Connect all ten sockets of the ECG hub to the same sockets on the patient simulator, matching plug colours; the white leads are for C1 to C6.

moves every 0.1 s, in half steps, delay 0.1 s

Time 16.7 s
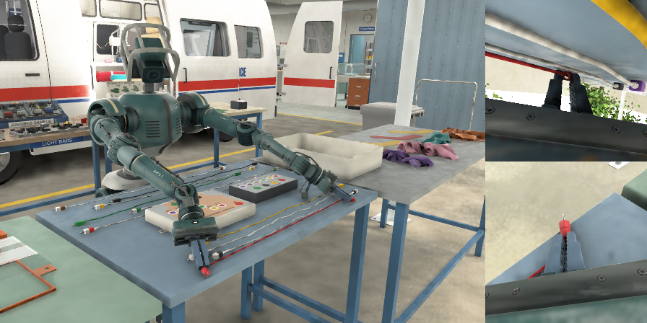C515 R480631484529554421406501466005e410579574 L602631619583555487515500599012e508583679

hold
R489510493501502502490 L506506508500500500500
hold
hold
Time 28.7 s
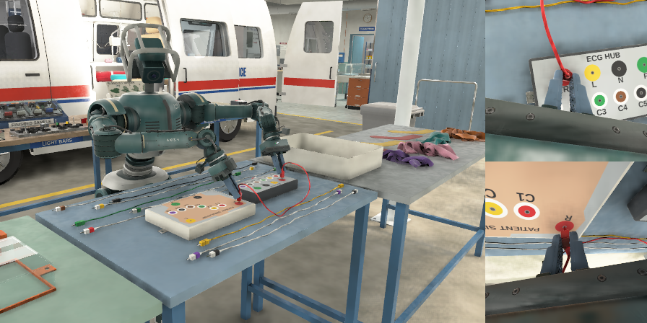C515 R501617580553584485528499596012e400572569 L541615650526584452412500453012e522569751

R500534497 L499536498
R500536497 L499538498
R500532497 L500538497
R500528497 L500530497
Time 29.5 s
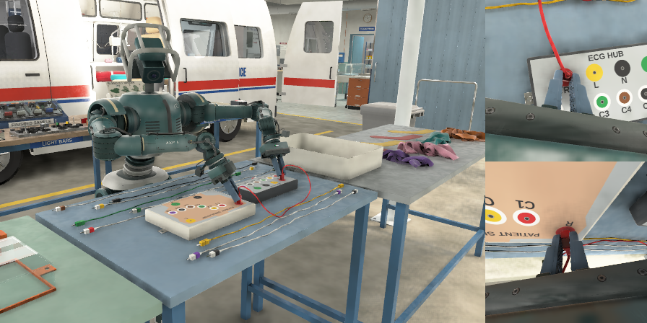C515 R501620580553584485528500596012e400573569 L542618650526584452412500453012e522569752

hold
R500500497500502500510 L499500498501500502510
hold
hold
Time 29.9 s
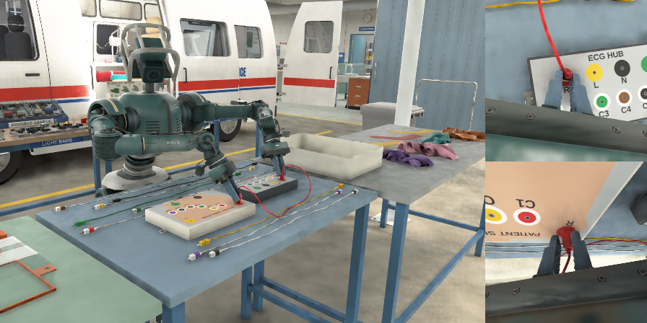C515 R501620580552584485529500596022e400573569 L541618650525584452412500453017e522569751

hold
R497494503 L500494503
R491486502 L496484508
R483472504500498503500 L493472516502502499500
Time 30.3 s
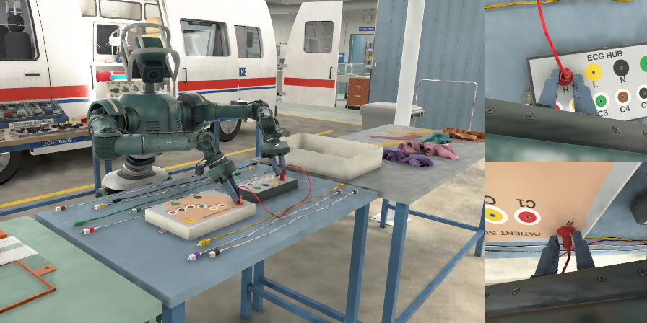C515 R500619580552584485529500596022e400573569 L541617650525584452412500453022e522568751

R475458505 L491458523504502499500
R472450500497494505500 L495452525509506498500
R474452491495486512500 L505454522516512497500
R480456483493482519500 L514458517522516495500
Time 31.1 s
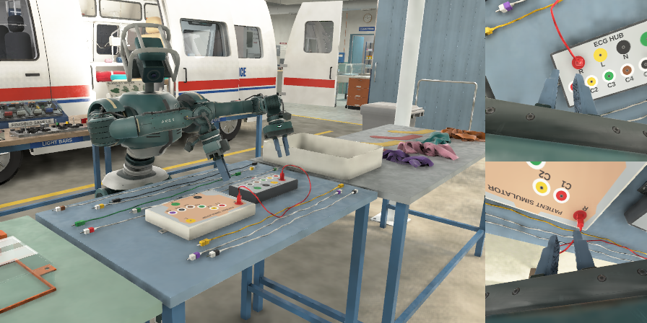C515 R491600575538591486508512599022e398562568 L544599658524592470405515473022e523561749

R487468472491478523500e517466511 L527472511529520494500
R487476469490478522500 L532480507528520493500
R486486465490478522500 L538488505529522491500
R489496462490478522509 L543496501530522493509
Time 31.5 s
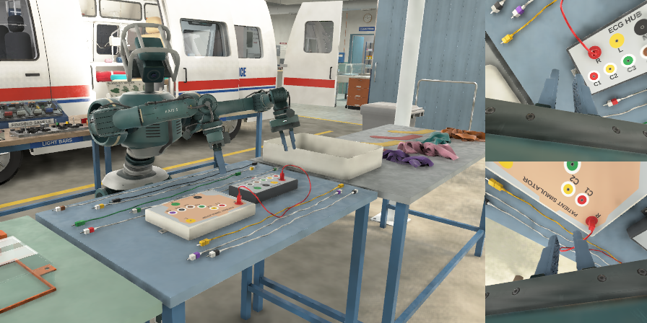C515 R488594569524596484489519598022e401555570 L551594660525596487403525493022e524557741

R489502459490478522500 L545500501529520494500
R491502458490476522500 L547502500528520493500e499482459
R491500458490478522500 L547502500529522491500
R489502459490478522500 L547500500529522491500
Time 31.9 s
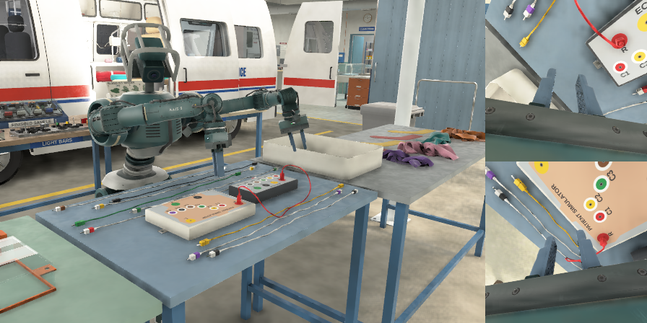C515 R486594560511597480468522592031e405554573 L561594660530595503405529515031e525553731

R489502459490478522500 L547500500529522491500
R491500458488478523500 L547500500528522493500
R492500460491478523500 L546500498529522494500
R491500458490478522500 L547500500530520493500
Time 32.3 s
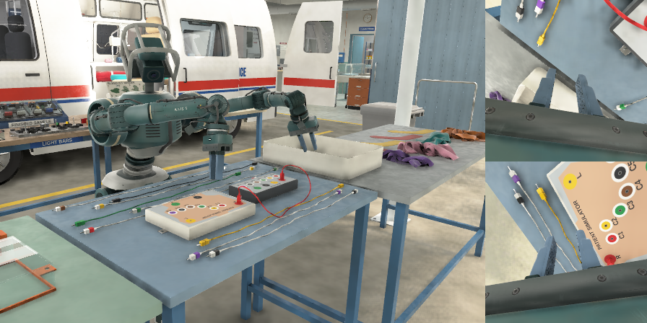C515 R483594550498596473450522583031e411552576 L572594660537591518412528537031e524552721

R491500458490478522500 L546500498529522491500
R492506460490478522500 L546506498528522493500
R493518464490478522500 L544516497528522493500
R496536467490476522500 L539532494529522491500
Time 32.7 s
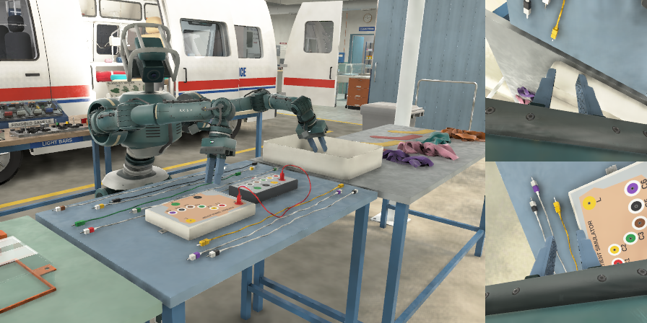C515 R481596541487593465433518572031e416552579 L582595660546583531421523556031e522552710

R500554472490476522500 L533550493529522491500
R501566476490478522500 L530564493528522493500
R501572476490478522500e525532511 L530570493528522493500
R502570477490478522500 L528568493528522493500
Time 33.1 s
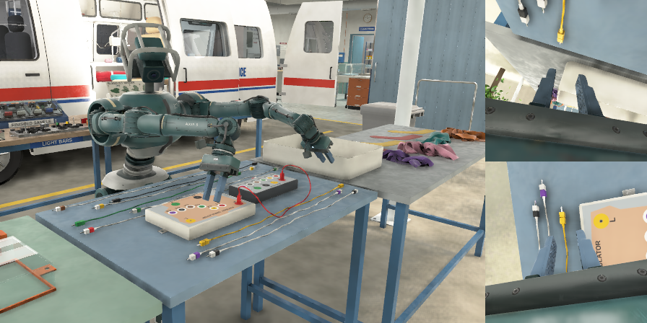C515 R481608535479587455419510558031e420558581 L589607658557572540433513573031e521558702

R502566480491480521500 L526564491528520493500
R502556483491482518500 L522554492523516494500
R501540486493488511500 L515538493515512496500
R499522493497494505500 L507520496509508498500
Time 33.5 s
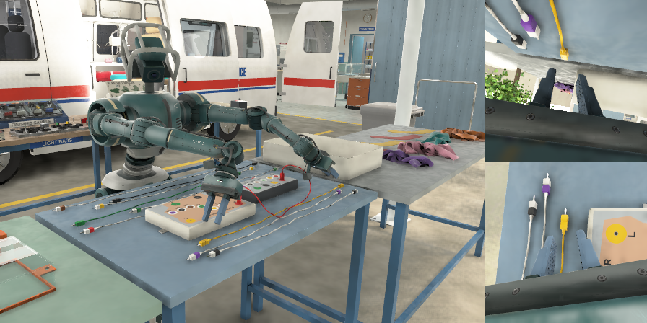C515 R481622531473580446411501545031e425566584 L595620657565561544444501583031e519568694

L503508500
hold
R500498500500500500500
hold
R499502496498500501500 L504502502
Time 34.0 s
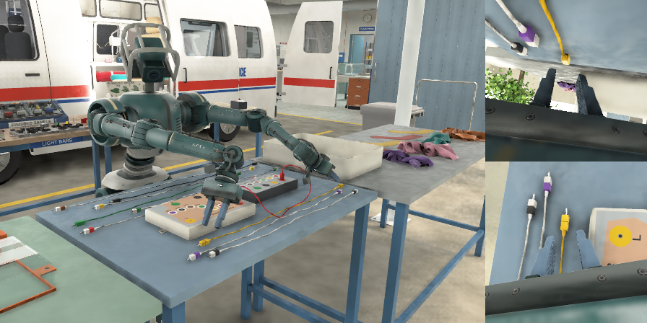C515 R481623531473579445410500543031e426568585 L595622656567560544446499584031e518571693

R495508488494502502500 L514508507
R493516480493504504500 L522516510
R491522471490504503500 L528522515497500500500
R488526471490504503500 L528528518
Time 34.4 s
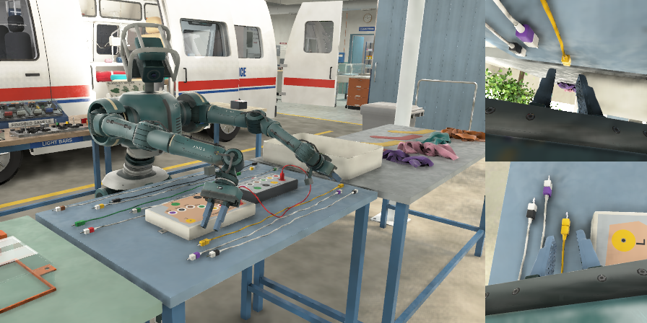C515 R480625528471577443410499545031e427570586 L598624658567560544446499584031e517573692

R489528475494502502500 L524530516
R493526482 L516528510
R495522488 L509520505
R498514494 L505512503
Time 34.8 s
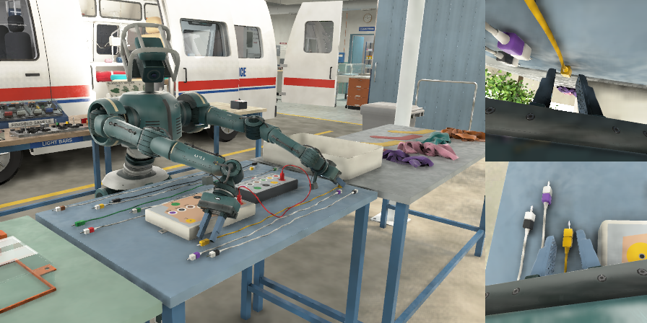C515 R478631523469573440411500546031e430575589 L603630661567560543446500584031e515579689

R499506498
hold
hold
hold
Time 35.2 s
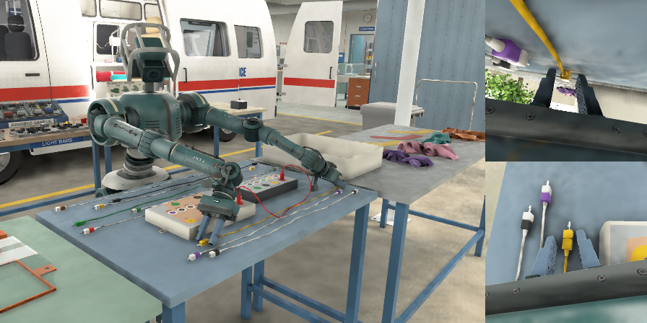C515 R477632522469573439411500546031e430577590 L604631661567560543446501584030e514580688

R500506500500500500484 L500504500500500500484
hold
L500504500
hold
hold
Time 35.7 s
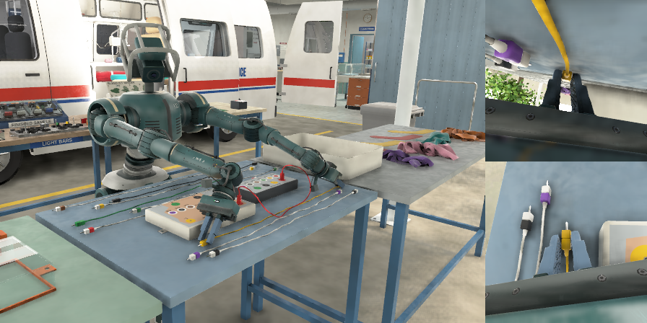C515 R477632522469573439411500546015e430577590 L604631661568560543446501584014e514580688

hold
R500506500500500500485 L501504502501500502493
L501504502501500502493
L500504503501500502494
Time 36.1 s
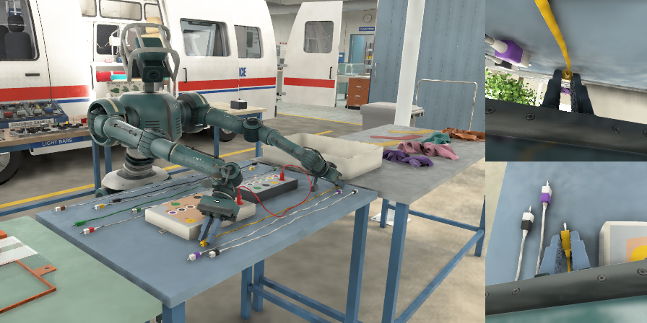C515 R477632522469573439411500546014e430577590 L604631661568560543446501584013e514580687

L500504503500500500494
L500504503500498500494
hold
L500504500501500502500
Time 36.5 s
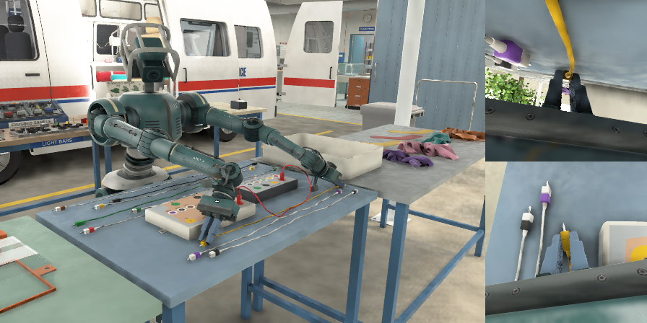C515 R477632522468572439411500546012e430577590 L604631661568560543446501584012e514580688

hold
hold
R503492500503502497500 L497490500497498503500
R501476502505506493500 L493474495493494504500
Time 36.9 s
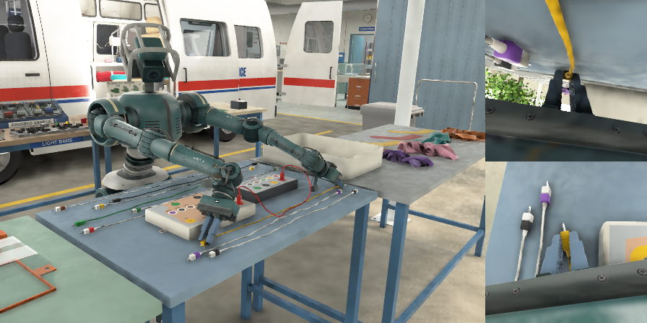C515 R477632522468573439411500546012e430577590 L604631661567560543446501584012e514581687

R498448501507510486500 L488448492485490504500
R497430503507512481500 L478432487480486504500e518440519
R497426503509514477500 L474428485475482505500
R497432505511518475500 L470434483472480507500
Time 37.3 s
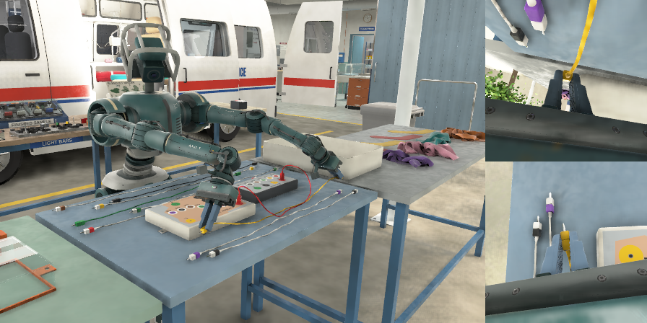C515 R477620522473579445416508553012e426569585 L600619659562567541439509578012e517571691

R495440507512520474500e469456479 L469440482472480507500
R495446507514518473500e466458479 L468446480472480507500
R495448507512518471500 L465448480471480509500
R496448508512520471500 L464448478470480507500
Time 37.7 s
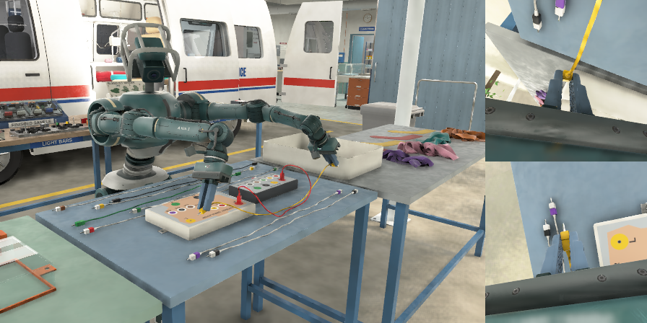C515 R477607524483588456427519566012e419559580 L593606654552579534427520565012e518561694

R496446508512520474500 L466448479470478507500
R495448507512520474500 L466448479471478509500
R494452508512518471500 L461452478471480509500
R493456511512518471500 L455458480471480506500
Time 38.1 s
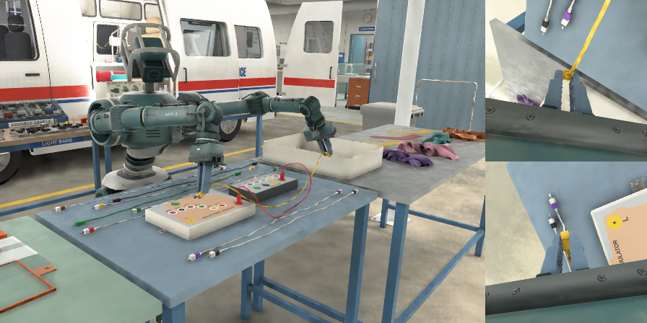C515 R476595525497594466443526578012e411554576 L585594650542588522416528546012e519554698

R492466515511520473500 L449466486471480506500
R489476517512520474500 L442476486470480507500e513480549
R487480519514518473500 L436480489470480507500e512486555
R485482520512518471500e438500479 L433482488471480509500
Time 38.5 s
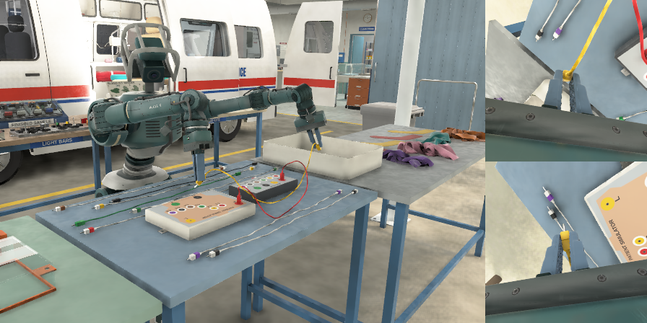C515 R474588529513596474461529587012e401552571 L573587646535593507409532526012e521550707

R485484520511520473500 L434484490471478509500
R485484520512520474500 L434484490471478509500
R485486520514518473500 L434486490470480507500
R485488520512518471500 L434490490470480507500
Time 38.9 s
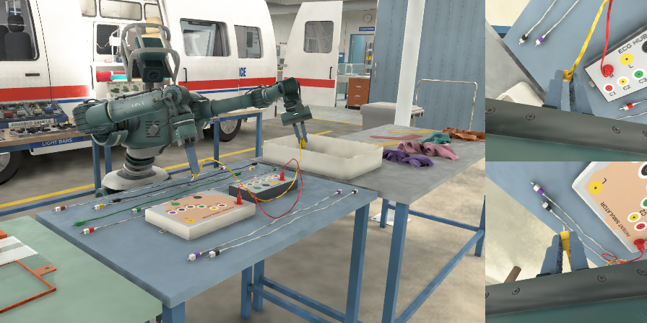C515 R470584533529593479481527594012e387553567 L558583644530595491405530504012e523550718

R485500520512520471500 L438500492471480509500
R485510520514520473500 L441510495469480510500
R485520520512518474500 L442520496469480510500
R485524520511518473500 L446526498470480507500
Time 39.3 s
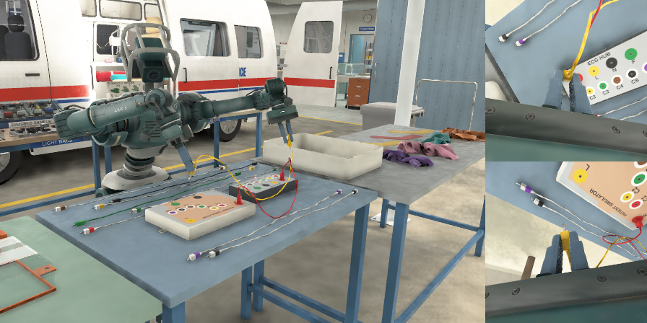C515 R467584538546587482500520598012e374557565 L545584643526593474404522483012e524553728

R486532517511518473500 L451530497472480507500e500522544
R489538515512518474500 L456536498472480507500e498518538
R495552509512516477500 L471550496474482506500
R501566504510514478500 L484562493477484506500
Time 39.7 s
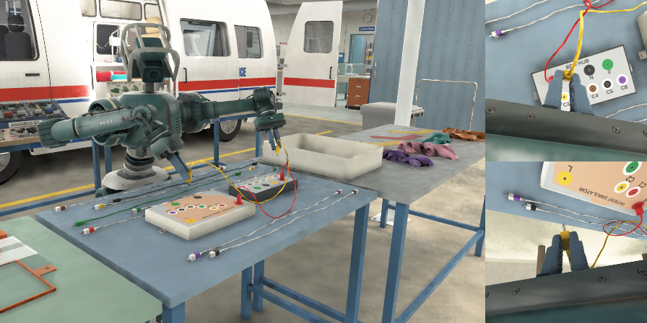C515 R464592541560578481517510598012e361564565 L534591643527587458407512465012e525558738

R504574499507514481500e473522505 L495568491481486505500
R505572496507512484500 L499566493483488504500
R503554497505508488500 L501552494487492503500
R502536499502504493500 L500534497491496502500
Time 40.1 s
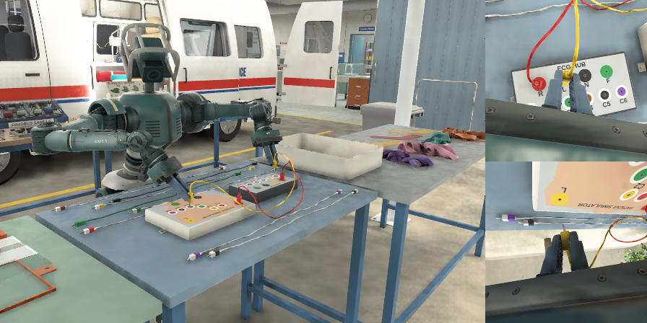C515 R465607542569570480527501596012e354569566 L533605641528581449411502454012e524565743

R502516499500502497500 L502516499
R500504500 L500504500
L500500500
hold
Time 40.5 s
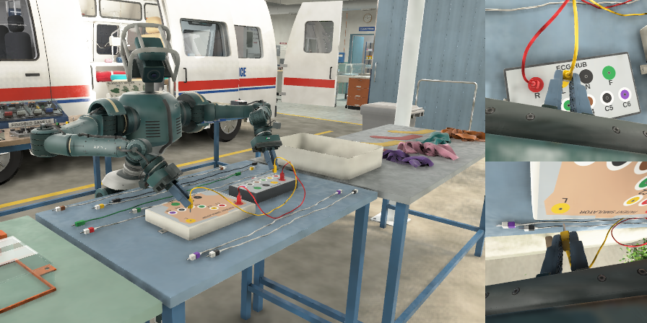C515 R465610541570568479529500596012e354571566 L533608641528580447412500453012e524568744

hold
hold
hold
hold
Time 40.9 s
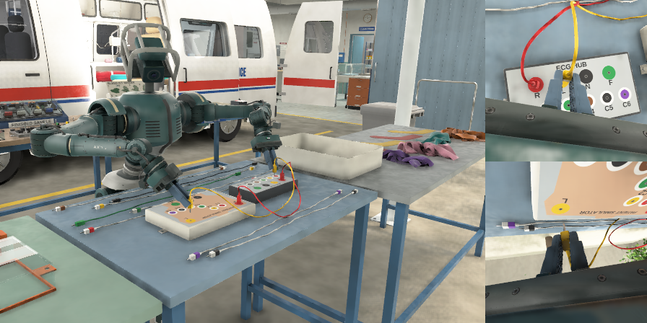C515 R465610541570568479529500596012e354571566 L533608641528580447412500453012e524568744

hold
hold
hold
R503506500 L500506500498498501500
R503512500 L501514502497498503500
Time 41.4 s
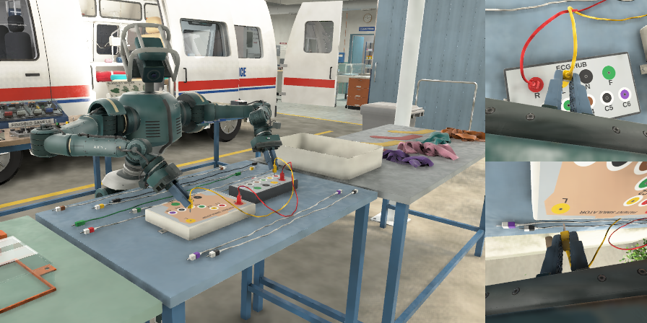C515 R465610541570568479529500596012e354571566 L533608641528580447412500453012e524568744

R503520500 L503522503497500503500
R503524500 L501524504497500503500
R502524499 L500526503497500503500
R500522500 L500524500
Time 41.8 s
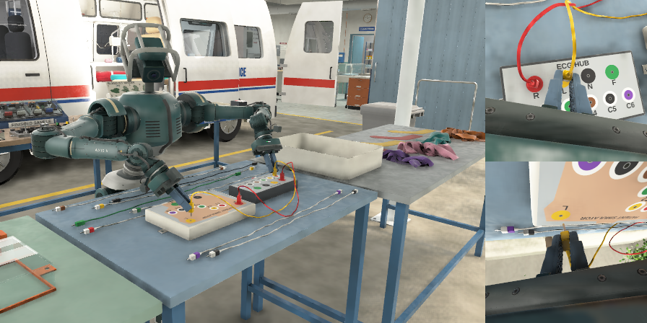C515 R466614541570568479528500596012e354573566 L533612641527580446412497453012e524570746

R500518500 L500518500
R500514500 L500512500
L499510498
hold
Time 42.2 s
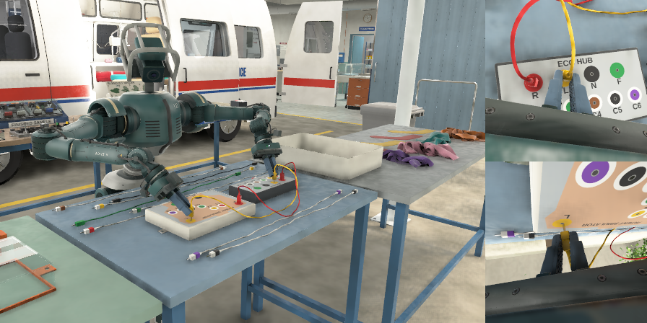C515 R466616541571568479529500596012e354574566 L533616641527579445412497453012e524572746

hold
hold
R500504500
R500498500
R498496501
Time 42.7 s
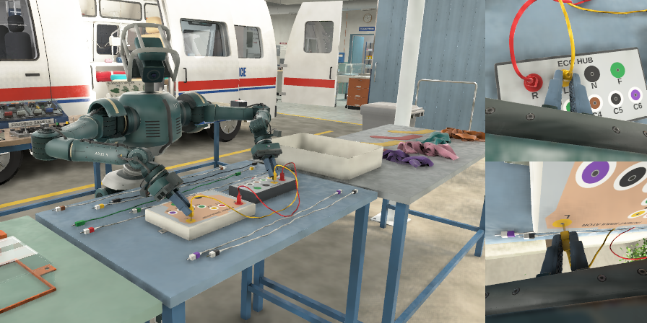C515 R466616541570568479529500596012e354574566 L533616641527579445412497453012e524572746

R497496500
R497502500
R500506500
R500510500
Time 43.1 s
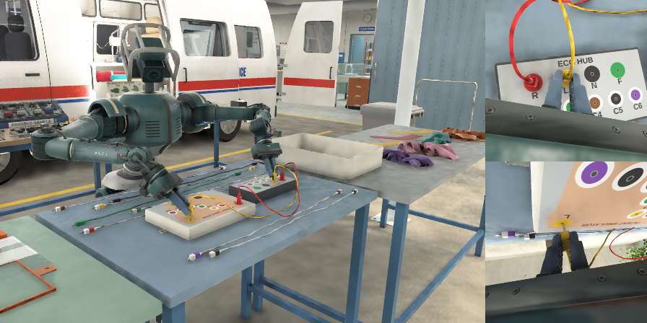C515 R465616542570568479528500596012e354573566 L533616641527579445412497453012e524572746

R500512500
hold
hold
hold
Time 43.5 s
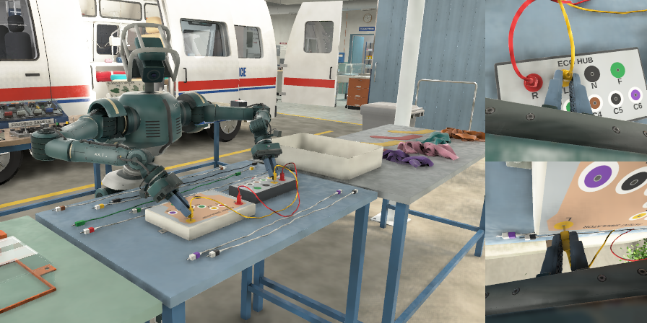C515 R466617541570568479529500596012e354574566 L533616641527579445412497453012e524572746

hold
R500518503 L499518498
R500530503 L499530498
R500536503 L499534498
R500538503 L499538498
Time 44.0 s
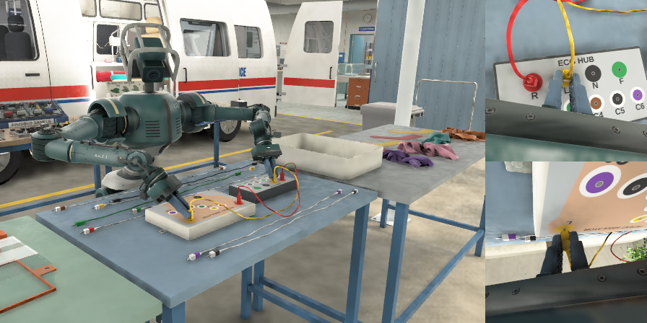C515 R465619541571567478529501596012e354574566 L533617641527578444412497453012e524572747

R500538503 L499538498
R500530503505500506500 L499532498
R500516503 L499516498e502494493
R500504503 L499504498
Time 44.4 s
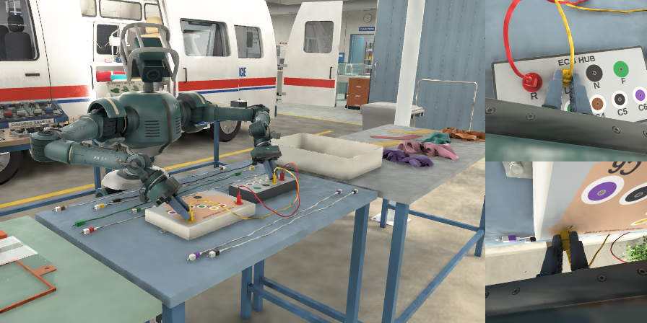C515 R465620541572566478529501596012e354575567 L533619641528577443412497453012e523573747

R500502503 L499500498
hold
hold
R500500503501500502510 L499500498501500502510
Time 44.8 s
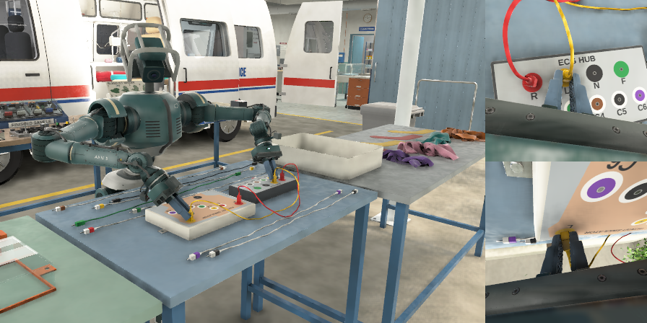C515 R466620541570568479529500596012e354575566 L533619641527579445412497453012e524572746

hold
hold
L501500502
R491494502 L498492507
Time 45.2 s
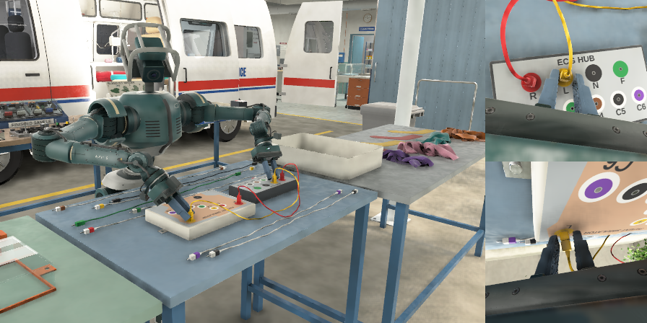C515 R465620542570568479529500596022e354575566 L533619641526580445412496453022e524572746

R477480506 L491474518
R466468510 L488462526
R465464511 L488458529
R474472509 L490470522
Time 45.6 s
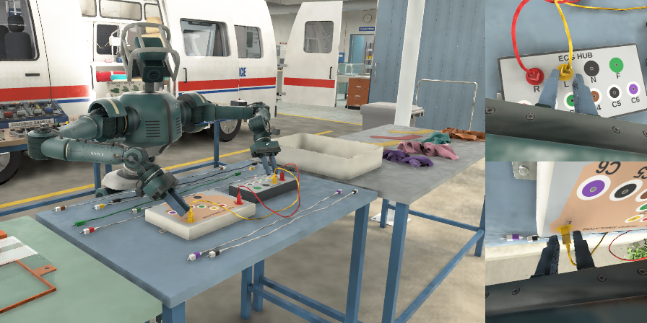C515 R461616543570568479529500596022e350573567 L532614644526580445412496453022e523570749

L495486509
R497500500
hold
hold
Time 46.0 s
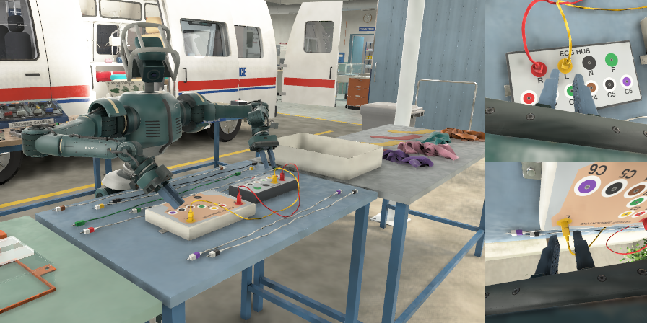C515 R458612544570568479529500596022e346572569 L530610647526580445412496453022e522569752

R500498500 L500498500
R500488500e500484500 L500488500e501486502
R500474500e500470500 L500474500e498472501
R500462500e500460500 L500464500e501462502
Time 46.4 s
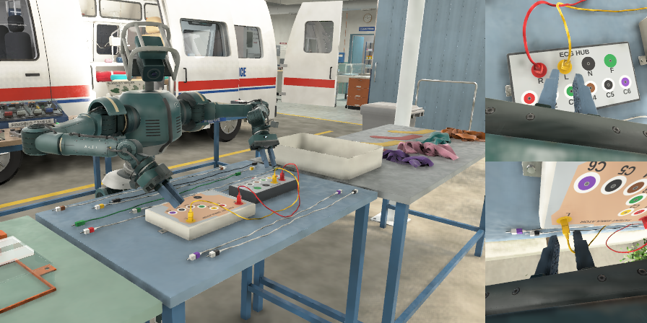C515 R458610544570568479529500596022e346571569 L530607647526580445412497453022e522568752

R500456500e500454500 L500456500e498454501
R500446500e500452500 L500446500e498450501
R500444500e500452500 L500444500e498452501
R500452500e500454500 L500452500e498454501
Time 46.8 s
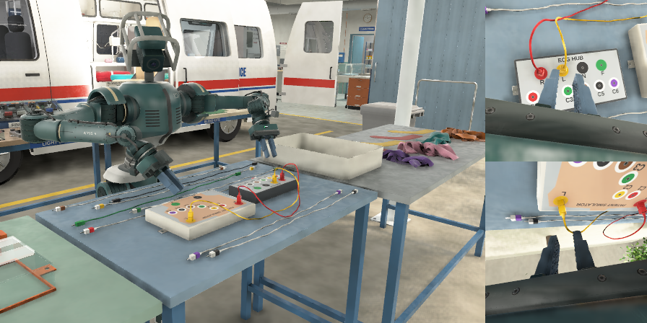C515 R458599544570568479529500596022e346561569 L530597647526580445412497453022e522558752

R500456500e500456500 L500456500e500456500
R500458500e500458500 L500458500e498458501
R500462500e500462500 L500462500e501462502
R500464500e500462500 L500464500e500462500
